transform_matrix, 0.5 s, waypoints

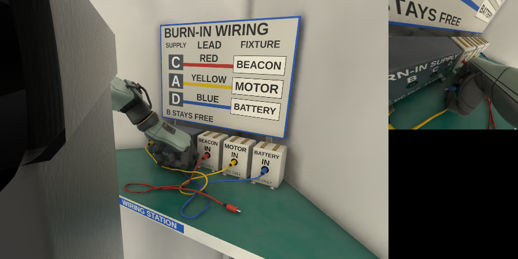R 501 -255 2, 16 -6 -99, -32 -95 0, 13, tips 23 34 128, 23 79 130, 8 53 89, -14 49 80. Base. Camera -172 -136 327, 93 -24 -28, -24 -97 2
matrix: 0.932 -0.325 0.160 0.501 -0.319 -0.946 -0.059 -0.255 0.170 0.004 -0.985 0.002; gripper: 0.013; thumb: 0.023 0.034 0.128; index: 0.023 0.079 0.130; middle: 0.008 0.053 0.089; ring: -0.014 0.049 0.080
base: 0.000 0.000 0.000

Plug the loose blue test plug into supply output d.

matrix: 0.981 -0.091 0.172 0.497 -0.089 -0.996 -0.016 -0.247 0.173 0.001 -0.985 -0.003; gripper: 0.014; thumb: 0.022 0.034 0.128; middle: 0.008 0.052 0.089; ring: -0.014 0.048 0.079
